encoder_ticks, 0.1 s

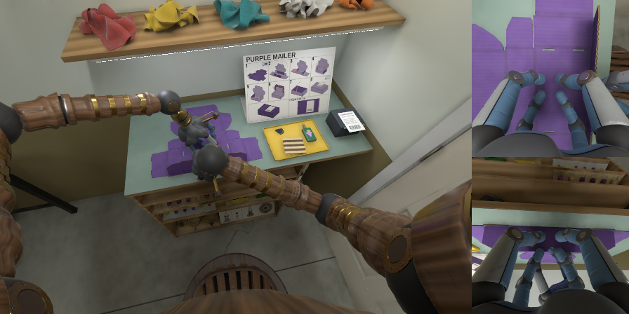R joints 37 29 -93 126 6 -104 10, 542 41 923, 49 8 -87, 50 79 35, 35, tips 0 -27 179, 27 0 179, -1 27 179, -34 0 182. L joints 36 82 -113 97 93 -50 107, 655 41 888, -3 -38 -93, -63 -71 31, 35, tips 0 27 179, 28 0 178, 1 -27 179, -29 1 180. Torso joints 413. Base. Head -7 57. Camera 105 -8 1643, 53 -7 -84, -13 -99 0
2473,2374,993,3478,2116,864,2159,35,0,-27,179,27,0,179,-1,27,179,-34,0,182,2462,2983,760,3152,3101,1485,3270,35,0,27,179,28,0,178,1,-27,179,-29,1,180,413,0,0,2048,1965,2699

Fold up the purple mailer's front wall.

2451,2378,1014,3499,2117,833,2162,35,0,-27,179,28,-1,179,0,28,179,-36,0,182,2490,2991,765,3167,3118,1474,3251,60,0,36,179,36,0,178,-10,-49,182,-41,2,180,412,0,0,2048,1965,2699
